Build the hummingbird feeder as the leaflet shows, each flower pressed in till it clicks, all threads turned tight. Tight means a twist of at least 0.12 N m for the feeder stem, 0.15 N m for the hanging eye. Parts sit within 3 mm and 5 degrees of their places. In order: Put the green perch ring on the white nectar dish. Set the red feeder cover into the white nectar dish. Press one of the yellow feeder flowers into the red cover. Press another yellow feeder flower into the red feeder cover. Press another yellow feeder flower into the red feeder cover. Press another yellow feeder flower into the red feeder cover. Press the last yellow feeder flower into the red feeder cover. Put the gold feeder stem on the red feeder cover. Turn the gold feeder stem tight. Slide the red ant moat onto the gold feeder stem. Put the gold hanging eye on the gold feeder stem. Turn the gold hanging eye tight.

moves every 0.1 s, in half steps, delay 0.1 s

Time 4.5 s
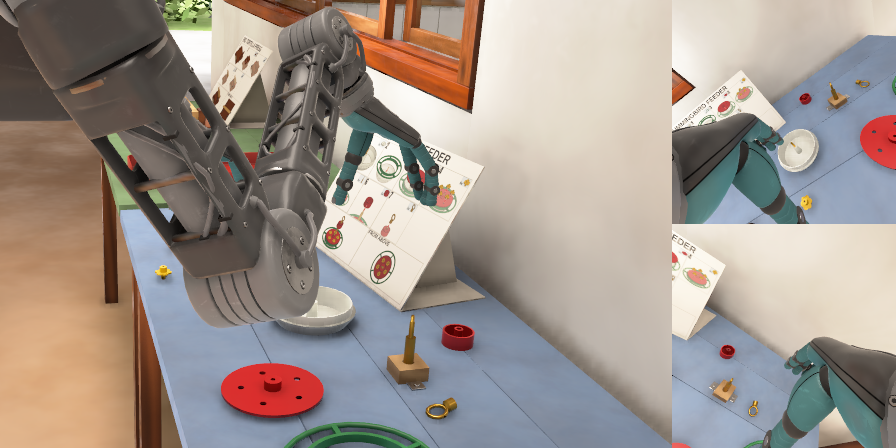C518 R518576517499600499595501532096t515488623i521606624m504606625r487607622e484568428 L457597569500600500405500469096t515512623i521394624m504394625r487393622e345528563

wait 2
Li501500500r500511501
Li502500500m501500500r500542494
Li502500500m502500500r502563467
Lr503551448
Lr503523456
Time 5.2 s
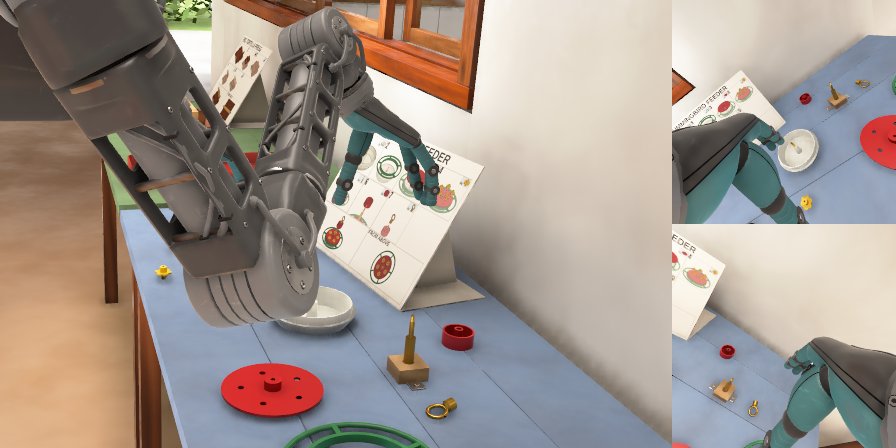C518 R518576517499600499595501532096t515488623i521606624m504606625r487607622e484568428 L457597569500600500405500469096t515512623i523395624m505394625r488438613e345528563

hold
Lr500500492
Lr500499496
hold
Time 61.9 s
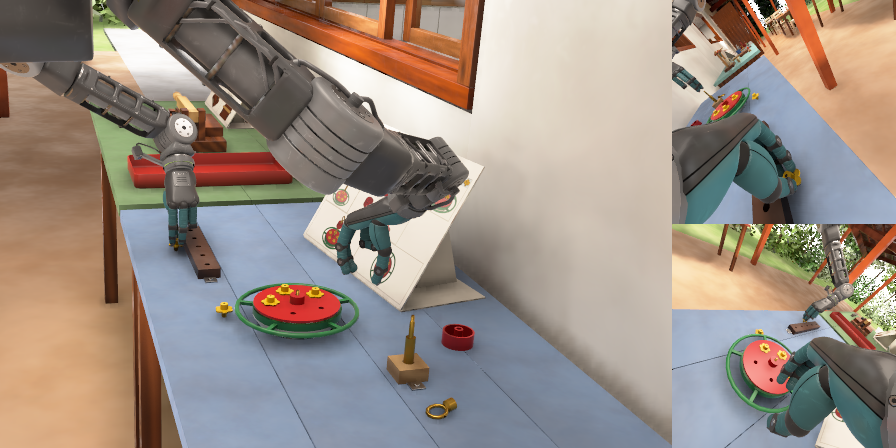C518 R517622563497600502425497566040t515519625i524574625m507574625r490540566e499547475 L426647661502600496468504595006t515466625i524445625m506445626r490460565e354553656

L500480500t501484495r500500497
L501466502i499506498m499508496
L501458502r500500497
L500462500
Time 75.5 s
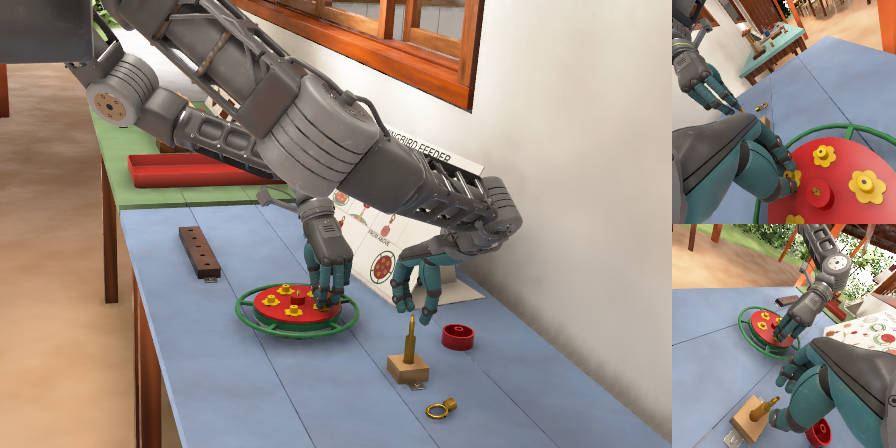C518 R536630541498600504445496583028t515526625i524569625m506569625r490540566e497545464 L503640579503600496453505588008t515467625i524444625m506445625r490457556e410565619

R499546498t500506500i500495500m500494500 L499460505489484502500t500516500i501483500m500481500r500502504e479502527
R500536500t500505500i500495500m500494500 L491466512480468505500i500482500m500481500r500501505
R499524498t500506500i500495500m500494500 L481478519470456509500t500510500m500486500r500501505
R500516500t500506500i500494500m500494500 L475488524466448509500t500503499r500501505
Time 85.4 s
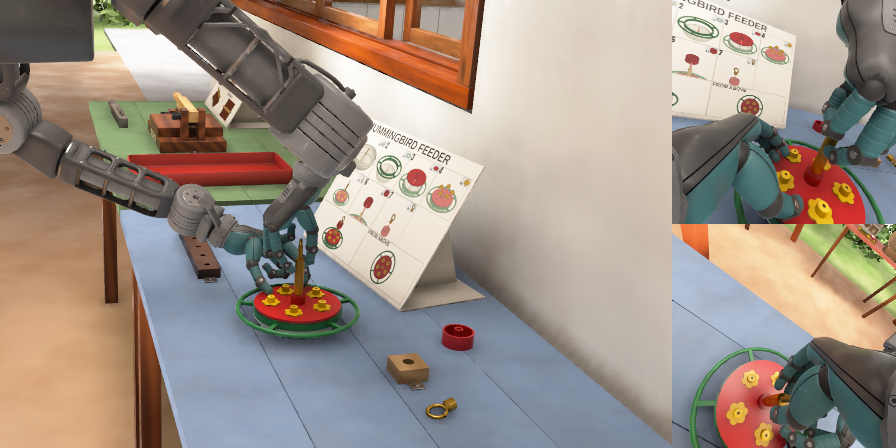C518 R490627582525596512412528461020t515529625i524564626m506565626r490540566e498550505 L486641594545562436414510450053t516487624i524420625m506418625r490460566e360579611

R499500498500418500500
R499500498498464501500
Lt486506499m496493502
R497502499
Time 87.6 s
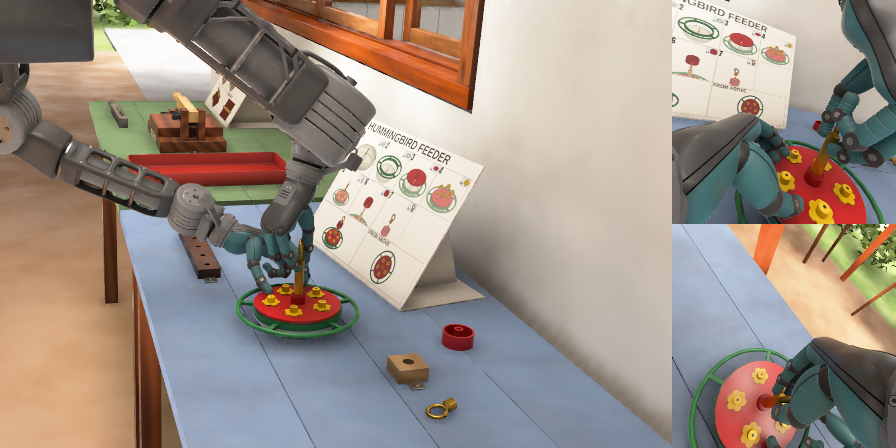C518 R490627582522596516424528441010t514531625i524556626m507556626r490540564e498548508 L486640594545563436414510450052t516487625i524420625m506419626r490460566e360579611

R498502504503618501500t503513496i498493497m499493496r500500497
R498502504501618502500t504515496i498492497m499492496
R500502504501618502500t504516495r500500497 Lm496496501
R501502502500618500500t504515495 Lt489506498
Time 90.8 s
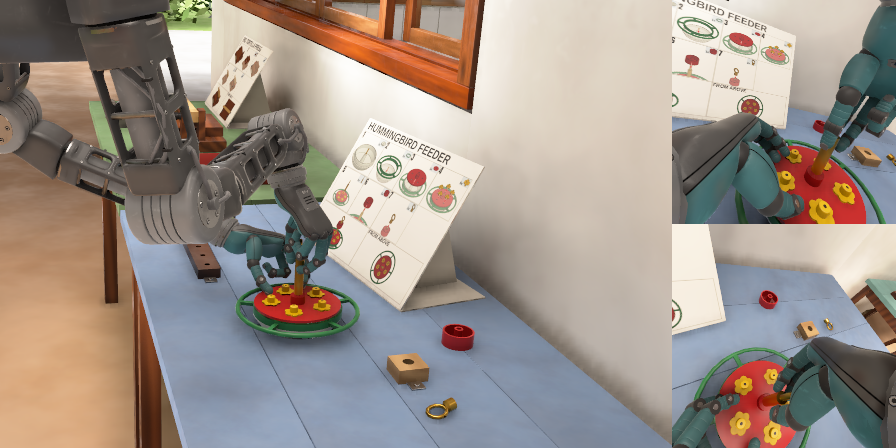C518 R491627582477596513584527453017t516528625i524561626m506559625r489543556e454578502 L486641595544563436414510450053t516487625i524420625m506419625r490460566e360579611

R499500505500380500500i500503499m500504500r501499505
R499500505500380500500r501499505e570472446 Lm496500501
R499500505498380501500i500499500r500499505
R496500505500380500500t500501500i500499501r500499504
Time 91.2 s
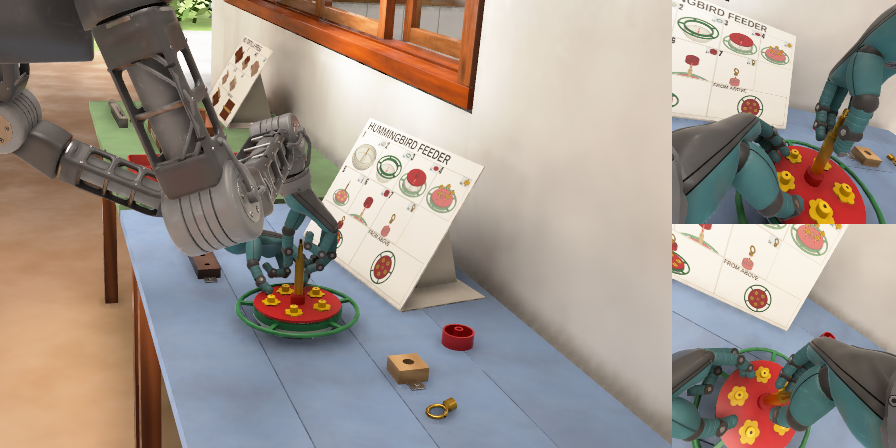C518 R491627582475596491591527531022t515528625i524565625m506565625r490541563e467574489 L486641594545563436414510450053t516487624i524420625m506419625r490460566e360579611

R494500506501380502500 Lt492502499m497501501
R493500504501380502500
R495498503500380500500
R492500502500382500500
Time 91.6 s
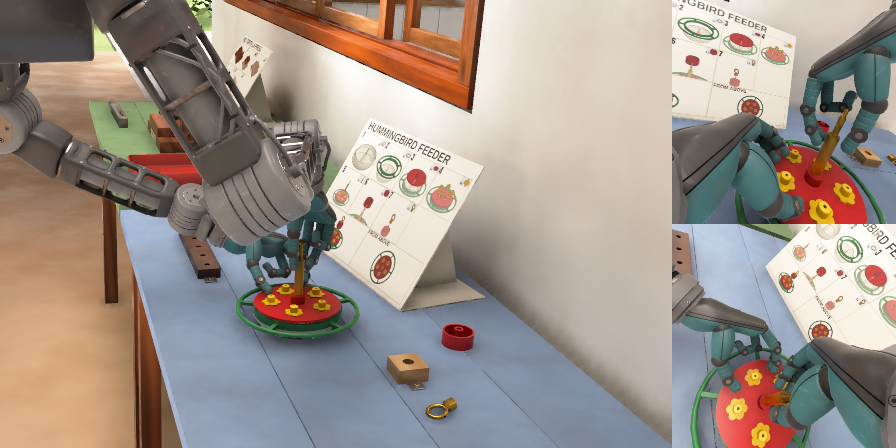C518 R491627583487596475546528584020t515529625i524564626m506565625r490540566e480567483 L486641595545563436414510450053t516488624i524420625m506419625r490460566e360579611

R491500501498382501500 Lt492501500
R493500500498380501500
R493500500499380503500 Lt492500500
R492500498499380503500
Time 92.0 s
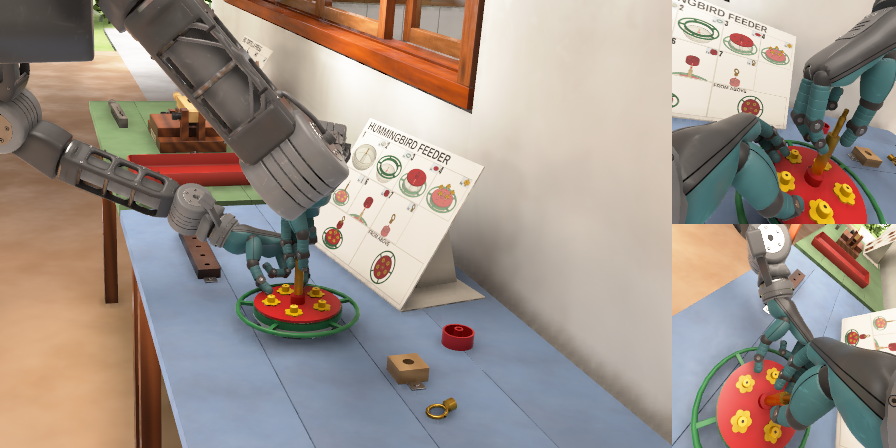C518 R491627582513596475458528586020t515529625i524564626m506565625r490540566e491559486 L486641595545563436414510450053t516487624i524420625m506419625r490460566e360579611

R491500496498380501500
R494500494500380500500
R495500496498380501500
R497500495497380499500
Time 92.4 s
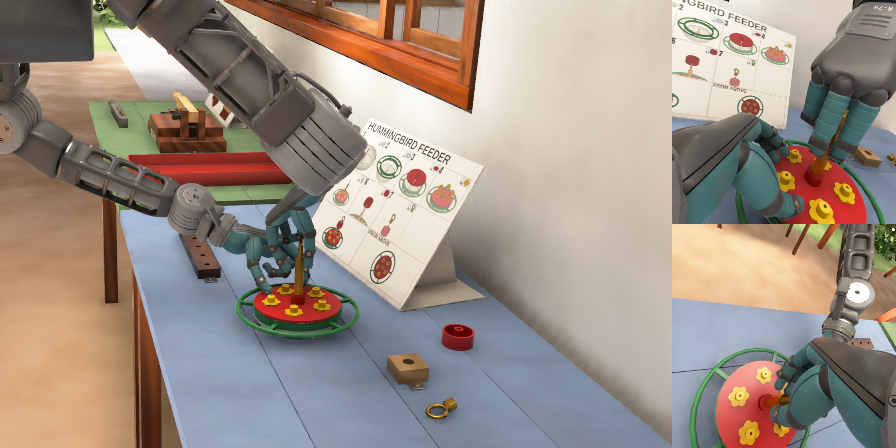C518 R490627582527596493408528527020t515529625i524564626m506565625r490540566e496554496 L486641595545563436414510450053t516487624i524420625m506419625r490460566e360579611

R497500495497380499500
R498500492500380500500 Lm497502500
R499500494498380501500
R501500495497388499500e512472535
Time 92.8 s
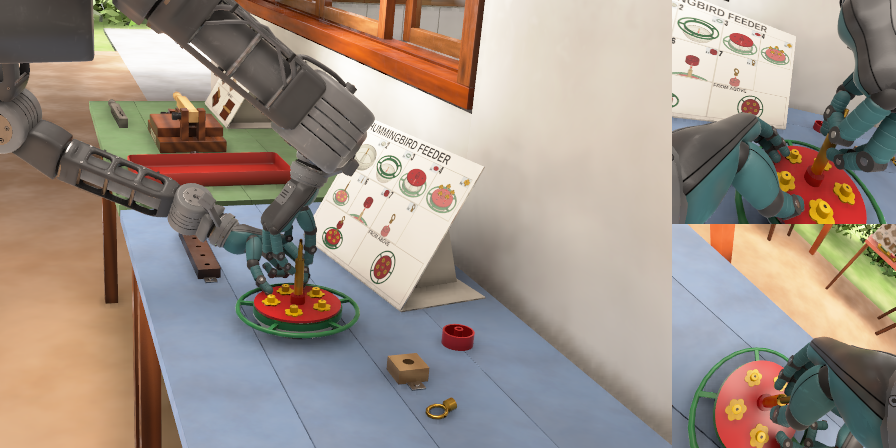C518 R490627582523596516419528448021t515529625i524564626m506565625r490540566e498550505 L486641595545563436414510450053t516487624i524420625m506419625r490460566e360579611

R499500498499428498500 Lt492500499
R499502498500472500500
Lm496502501
R497500499500500500500 Lm496503501
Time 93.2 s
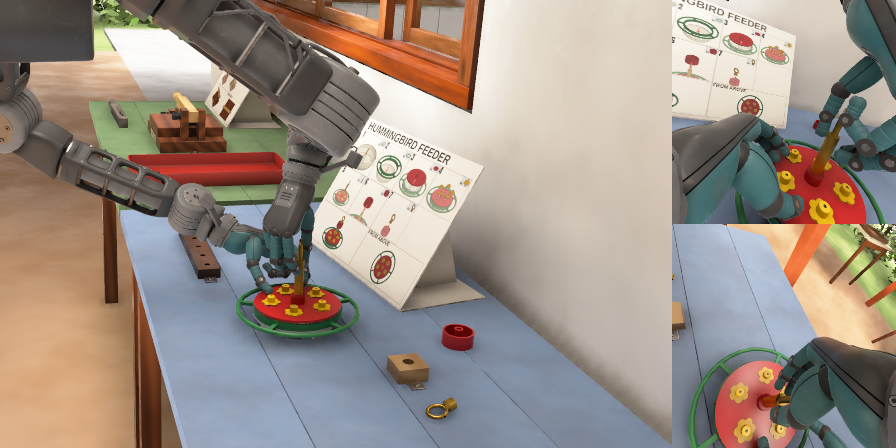C518 R490627582515596523448528419021t515529625i524564626m506565625r490540566e500546510 L486641594545563436414510450053t516487624i524420625m506419625r490460566e360579611

hold
Lt492499500
Rt500506500i500494500m500496501
hold
R497502499500502500500t500501500i500493500m500495500
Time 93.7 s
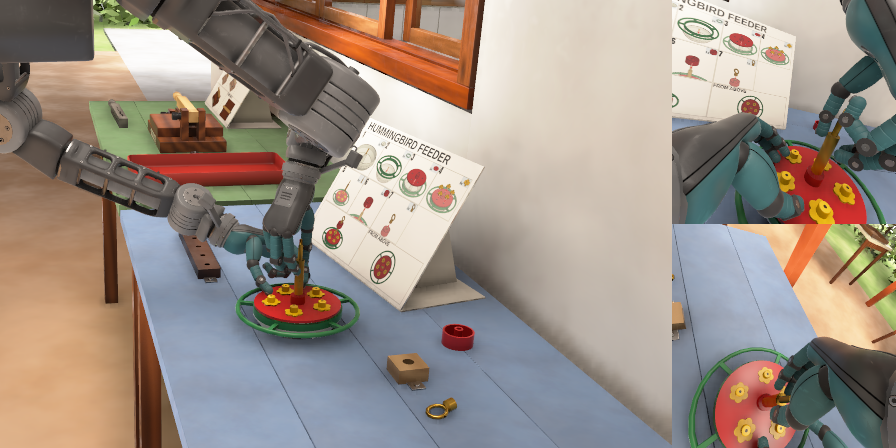C518 R490627582515596523448528419019t515530625i524563626m506564625r490540566e500546510 L486641595545563436414510450053t516487624i524420625m506419625r490460566e360579611

R497502499498504501500t500500499i500493499m500494499
Ri500498499m500494499
R497500499500504500500m500495500 Lt492499499
R497500499500506500500m500495500 Lm497503500
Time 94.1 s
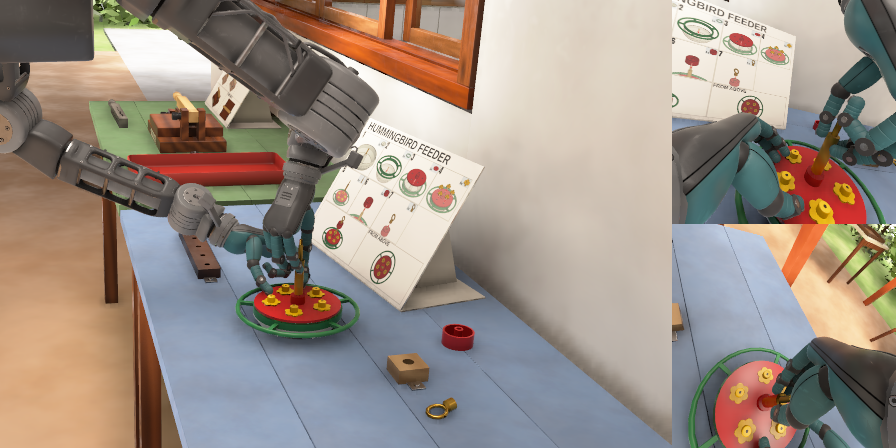C518 R490627582515596523446527420012t515530625i525557626m506557625r490540566e499546510 L486641595545563436414510450053t516487625i524420625m506419625r490460566e360579611

R497500499500514500500t501505499i499497499m500499499
R498502501500528500500t501511498i499495499m500497498r500500498
R497502502502562499500t501513497i499494499m499497497r500500497 Lm497504500
R495502503503596501500t501511497m499495497 Lt492498500
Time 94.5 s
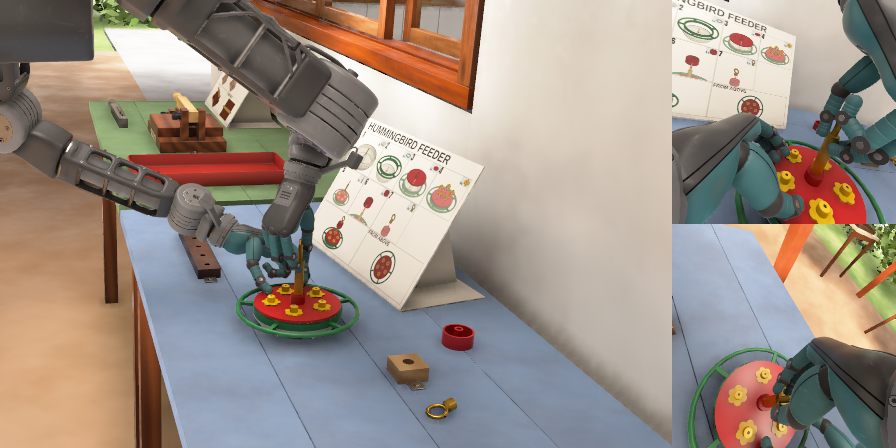C518 R490627582518596521438527426011t515531625i524557625m507556625r490540565e499547510 L486641594545563436414510450053t516487624i524420625m506419625r490460566e360579611

R495502503501614502500t502511497i498494498m499494497r500500497
R498502504501616502500t503512496i498493497r500500497
R498502504501616502500t504514496i498493497m500494497e493518453
R499502503503618501500r500500497
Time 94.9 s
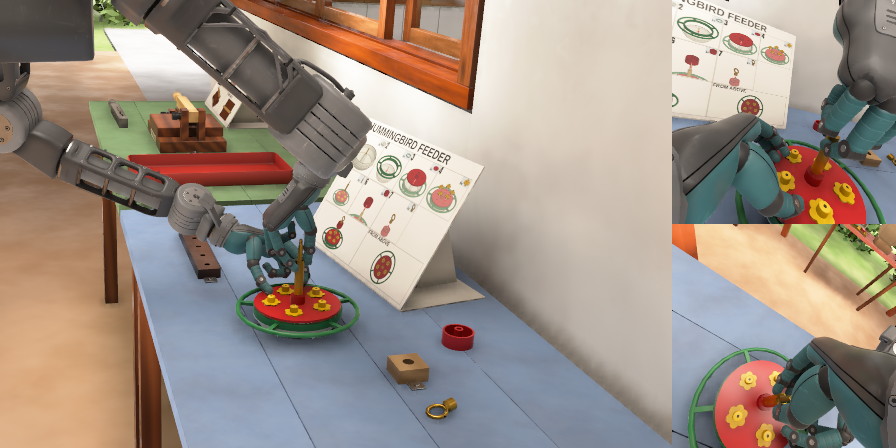C518 R490627583527596504405528486009t513532624i524556625m506555625r490540561e497551503 L486641595544563436414510450053t516487625i524420625m506419625r490460566e360579611

R501502502500618500500 Lm496505500
R501502502500616500500i498492497r500501497
R503502501500616500500
R503502498503616501500 Lt492498499
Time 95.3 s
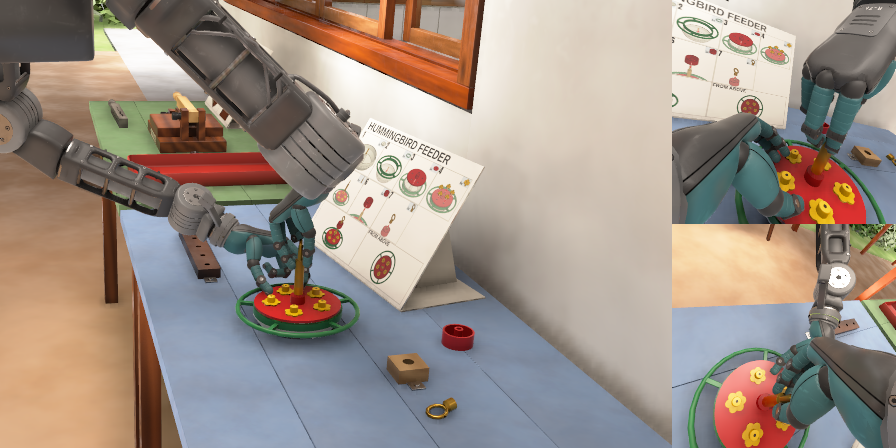C518 R491627583521596482425528560009t513532624i524556625m506556625r490541558e494555493 L486641595544563436414510450053t516487625i524420625m506419625r490460566e360579611

R502502496503618501500t505514496r500501499
R502502496500618500500
R502502496500616500500
R501502495500616500500
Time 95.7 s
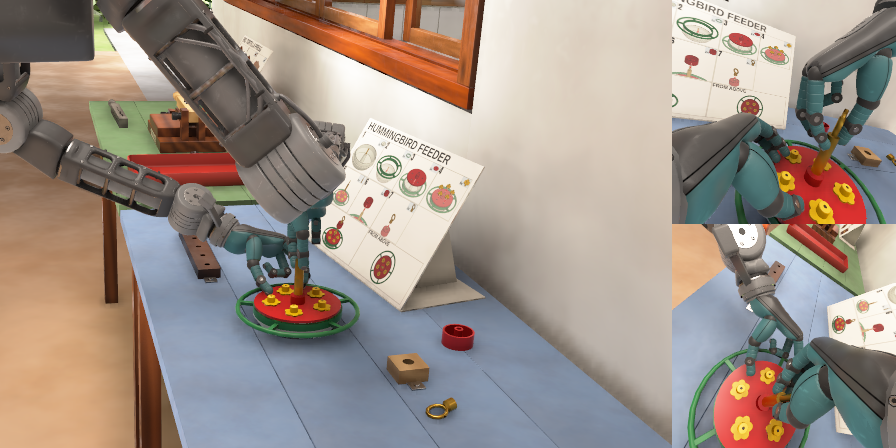C518 R491627583501596473494527596009t514533624i524557625m506556625r490542556e489560485 L486641594545563436414510450053t516487624i524420625m506419625r490460566e360579611

R500502493500616500500
R499502494500618500500
R499502494500618500500e441538522 Lt492497499
R496502493500618500500 Lm497505500
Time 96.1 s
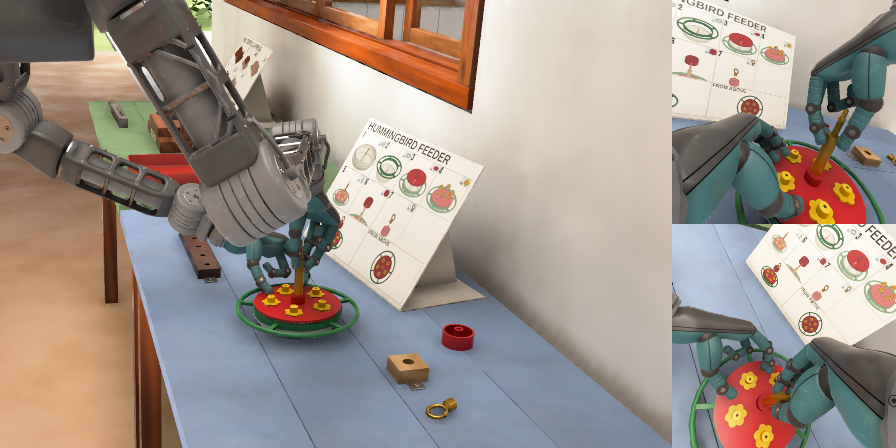C518 R492627583483596479558528577008t514533624i524557626m506555625r490542556e478568484 L486641594545563436414510450053t516487624i524420625m506419625r490460566e360579611

R496502493498616501500
R493502492498616501500 Lm497505501
R493502492498618501500e436524560
R491502494498618501500e439518565
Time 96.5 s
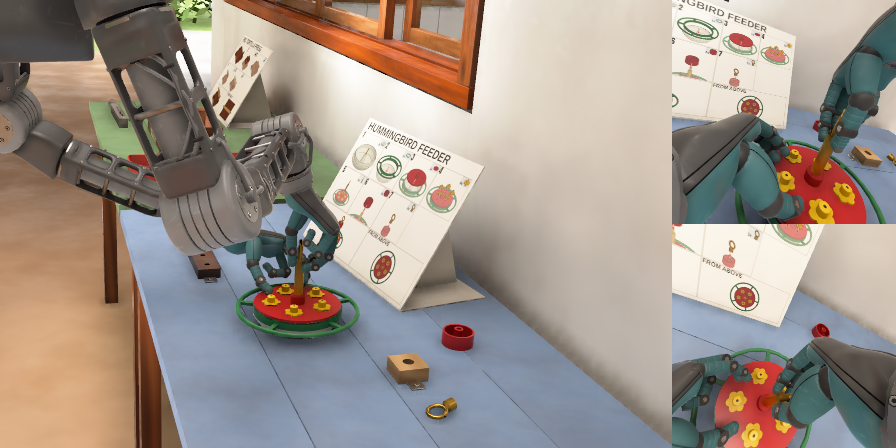C518 R491627582472596501596528500008t515533624i524557625m506555624r490542556e464575491 L486641595545563436414510450053t516487624i524420625m506419625r490460566e360579611

R492502495498616501500e439512570
R492502495498608501500e441506568 Lt492497500m497505500
R493502497497572499500e462502546
R495502499497530499500 Lt492497500
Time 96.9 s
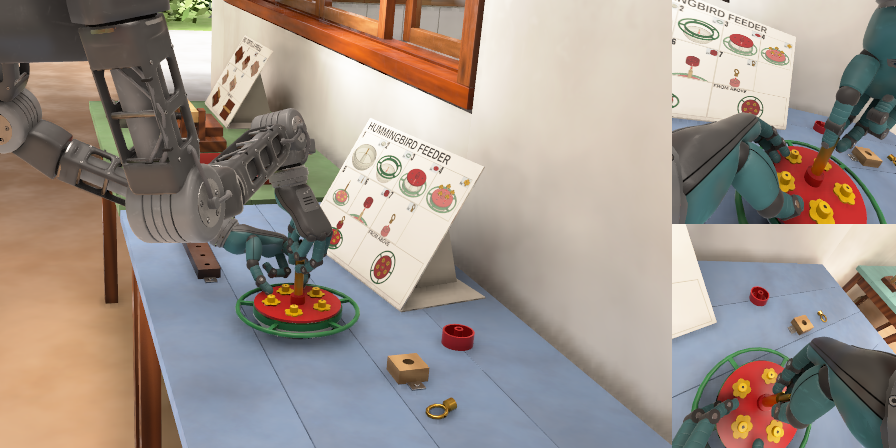C518 R491627582481596521566529430008t515532624i524557625m506555624r490542556e452578504 L486640595545563436414511450052t516487624i524420625m506419626r490460566e360579611

hold
hold
R497502499500496500500t502510497i498493498m500497499r500501500 Lt492497499
R498500501500486500500t501504499i499498499m500499499
